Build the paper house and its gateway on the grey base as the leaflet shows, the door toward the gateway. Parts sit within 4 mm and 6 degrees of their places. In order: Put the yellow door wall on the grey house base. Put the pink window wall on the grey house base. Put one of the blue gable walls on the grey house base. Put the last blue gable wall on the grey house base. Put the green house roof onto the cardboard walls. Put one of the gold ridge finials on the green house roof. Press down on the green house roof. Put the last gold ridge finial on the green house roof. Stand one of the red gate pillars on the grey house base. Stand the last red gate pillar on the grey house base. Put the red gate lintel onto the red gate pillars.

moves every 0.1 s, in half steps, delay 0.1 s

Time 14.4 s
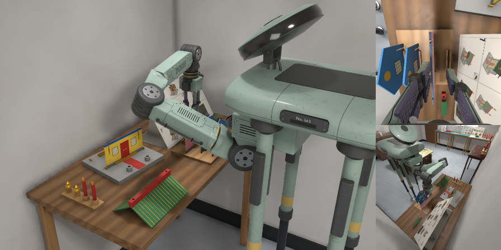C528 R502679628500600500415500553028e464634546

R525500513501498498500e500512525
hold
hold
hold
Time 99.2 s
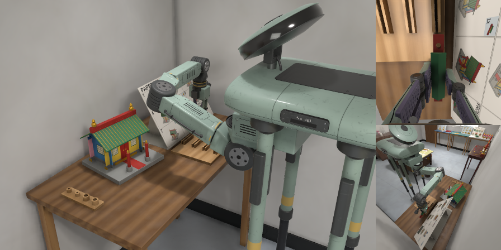C528 R508702660500600501416499555022e471644576

R430468413498504499500
R428470413498504499500
R428470413498504499500
R426470412
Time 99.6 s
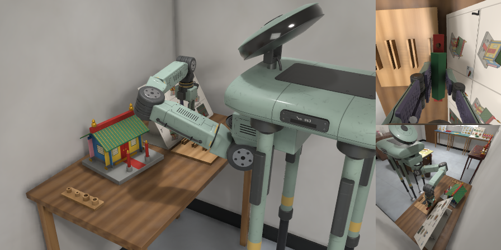C528 R495696644500600501418499557022e463642556

R428470413497504501500
R428470413
R428470413498504499500
R426468412498504499500
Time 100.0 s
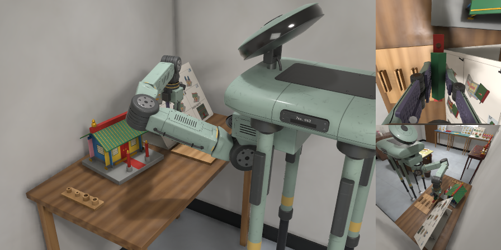C528 R478689624500600501420499559022e460641536

R428470413498504499500e510494413
R428470413498504499500e516492415
R428474413
R426480412498504499500
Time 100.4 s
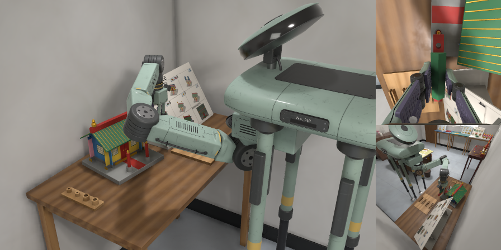C528 R464683606500600501421500562022e462640517

R429498415
R437516422500504500500
R456534448
R480540477
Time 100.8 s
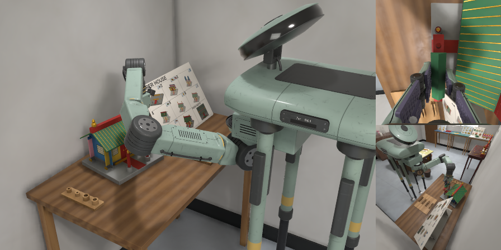C528 R449682588501600501423500564022e465644502

R494528494
R499510497
hold
hold
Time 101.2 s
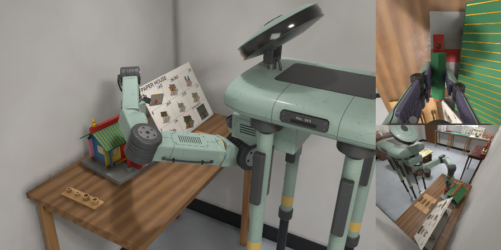C528 R446687585501600500423500564022e465648499

hold
R503502499499500502500
R503504497
R501506496
R501508498
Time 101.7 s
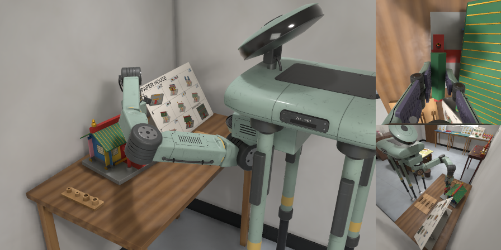C528 R447688584500600500423500564022e465648498

R500510500
R500510500
R500510500
R502510501
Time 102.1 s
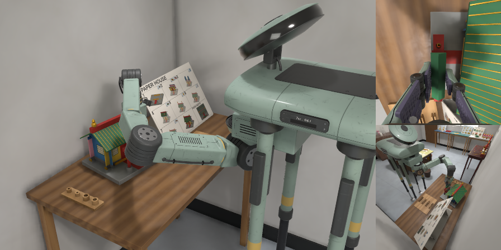C528 R446690584500600500423500564022e465649498

R502510501
R500510500
R498508499
R500508500
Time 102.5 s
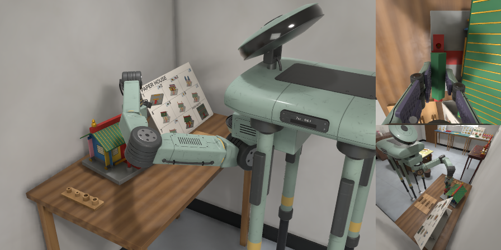C528 R447692584500600500423500564022e465650497

hold
R500502500
hold
hold
R500502500498500499511
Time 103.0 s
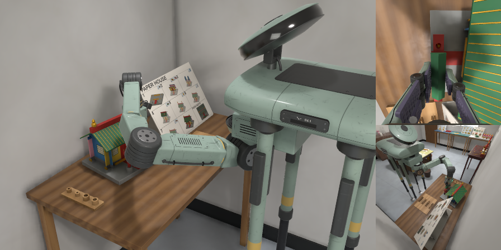C528 R447693584500600500423500564022e464650497

hold
hold
hold
hold
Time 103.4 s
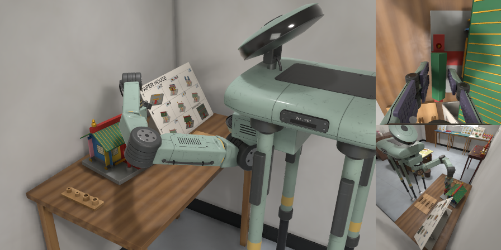C528 R447693584500600499423500564034e464650498

hold
R500488500
R500468500
R508448494
R523436487
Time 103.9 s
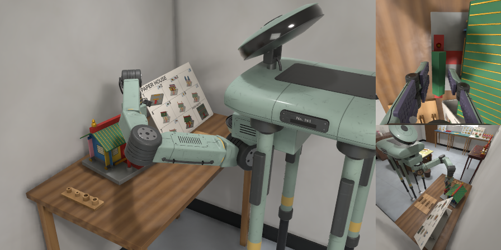C528 R447689584500600499423500564034e465649498

R543440472500500500506
R564456460
R573474453
R575484451
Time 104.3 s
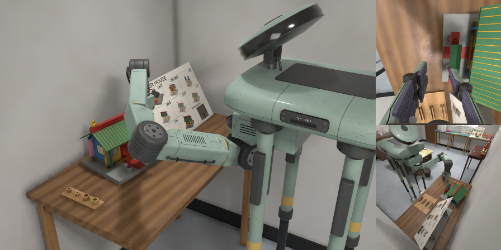C528 R457678578499600500423500564040e469643494

R565488458
R551492468
R530496480
R513500492
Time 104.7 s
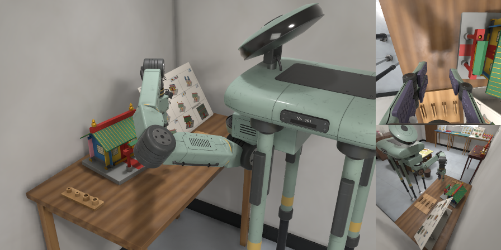C528 R469675570499600500423499564040e474642485

hold
hold
hold
hold
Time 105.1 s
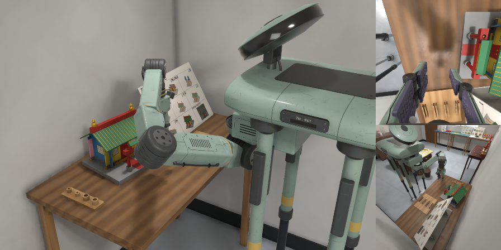C528 R470675569500600499423500564040e475642484

hold
hold
hold
hold
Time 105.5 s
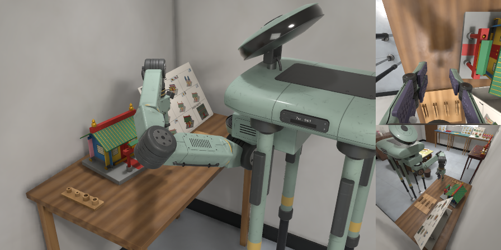C528 R470675569500600499423500564040e475642484

hold
hold
hold
hold
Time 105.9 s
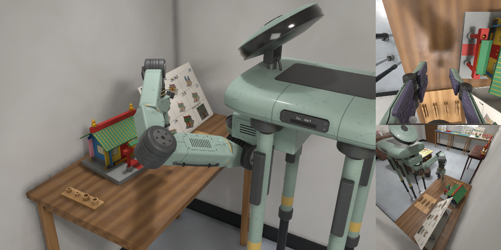C528 R470675569500600499423500564040e475642484

done
